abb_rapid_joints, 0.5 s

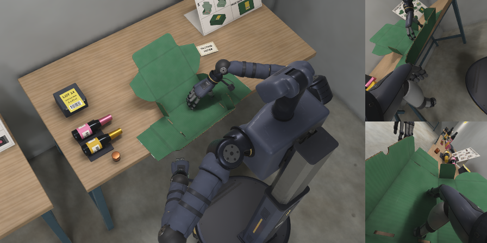R joints 40 29 -58 90 73 -61 -43, 482 -41 795, 1 3 -100, 10 99 3, 96, tips 15 -11 122, 21 104 125, 4 107 125, -12 107 121, -28 103 103. L joints -60 66 0 133 23 -19 12, 234 256 777, 6 -6 -100, -75 65 -9, 61, tips 15 -9 125, 21 -84 125, 4 -84 125, -13 -85 121, -27 -87 109. Torso joints 714. Base. Camera -336 769 2502, 39 -34 -86, -60 -80 4
T_ROB_R: MoveAbsJ [39.6,29.2,-57.7,90.1,72.6,-61.1,-42.9], vmax, fine, tool0;
T_ROB_R: g_MoveTo 96.0;
T_ROB_R: Set_thumb [15.1,-10.7,122.0];
T_ROB_R: Set_index [21.0,104.0,124.8];
T_ROB_R: Set_middle [3.6,106.8,125.0];
T_ROB_R: Set_ring [-12.4,107.2,121.4];
T_ROB_R: Set_little [-27.6,103.1,102.9];
T_ROB_L: MoveAbsJ [-59.9,65.8,0.2,133.1,22.8,-19.2,12.4], vmax, fine, tool0;
T_ROB_L: g_MoveTo 60.6;
T_ROB_L: Set_thumb [15.3,-8.8,124.6];
T_ROB_L: Set_index [21.2,-84.3,125.5];
T_ROB_L: Set_middle [4.1,-84.4,125.0];
T_ROB_L: Set_ring [-12.9,-85.0,121.3];
T_ROB_L: Set_little [-27.3,-87.3,109.1];
Set_torso [713.6];
Set_base [0.0,0.0,0.0];

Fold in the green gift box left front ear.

T_ROB_R: MoveAbsJ [39.6,28.5,-58.3,88.8,71.9,-61.3,-42.7], vmax, fine, tool0;
T_ROB_R: g_MoveTo 95.5;
T_ROB_R: Set_thumb [14.5,-7.9,123.1];
T_ROB_R: Set_index [21.1,106.0,124.6];
T_ROB_R: Set_middle [2.0,104.8,126.1];
T_ROB_R: Set_ring [-12.3,106.5,121.2];
T_ROB_R: Set_little [-27.8,104.0,102.4];
T_ROB_L: MoveAbsJ [-40.3,61.5,-13.3,135.6,23.6,-32.0,12.0], vmax, fine, tool0;
T_ROB_L: g_MoveTo 60.3;
T_ROB_L: Set_index [20.5,-84.6,125.6];
T_ROB_L: Set_middle [4.1,-83.9,125.1];
T_ROB_L: Set_little [-27.7,-86.7,109.0];
Set_torso [712.6];
